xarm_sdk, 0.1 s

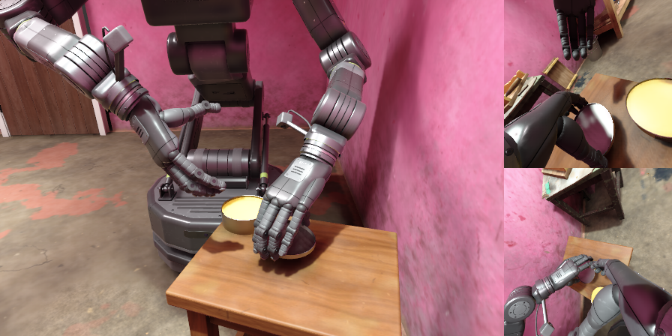R 566 126 595, -47 82 -32, 68 10 -73, 96, tips 15 -21 118, 21 115 118, 4 115 120, -13 116 116, -28 114 96. L 587 229 441, 3 -6 -100, -74 66 -6, 96, tips 16 14 122, 21 -101 125, 4 -103 125, -12 -97 122, -27 -96 106. Camera 1062 231 774, -91 -10 -40, -9 100 -5
right.set_servo_cartesian([566.0, 126.4, 595.4, -113.8, -37.1, 44.3])
right.set_gripper_position(850)
right.move_thumb(15.0, -21.2, 117.8)
right.move_index(21.0, 115.3, 118.4)
right.move_middle(4.0, 115.3, 120.0)
right.move_ring(-12.6, 116.3, 115.8)
right.move_little(-28.4, 113.5, 95.6)
left.set_servo_cartesian([586.5, 228.8, 440.9, -176.8, -1.4, -131.8])
left.set_gripper_position(850)
left.move_thumb(15.7, 13.8, 122.3)
left.move_index(21.2, -101.5, 124.7)
left.move_middle(3.9, -103.0, 125.4)
left.move_ring(-12.4, -96.9, 121.6)
left.move_little(-27.4, -96.5, 106.4)

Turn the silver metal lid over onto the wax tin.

right.set_servo_cartesian([564.7, 126.9, 596.2, -112.9, -37.4, 43.3])
right.move_thumb(15.4, -22.1, 117.4)
right.move_index(20.9, 115.5, 118.3)
right.move_middle(4.4, 115.6, 119.9)
right.move_ring(-12.6, 116.1, 115.8)
right.move_little(-28.5, 113.7, 95.1)
left.set_servo_cartesian([584.7, 228.7, 459.5, -172.9, -4.3, -131.0])
left.set_gripper_position(763)
left.move_thumb(15.7, 6.9, 124.3)
left.move_index(20.2, -94.5, 125.7)
left.move_middle(3.9, -103.0, 125.5)
left.move_ring(-12.4, -96.6, 121.7)
left.move_little(-27.4, -96.5, 106.5)
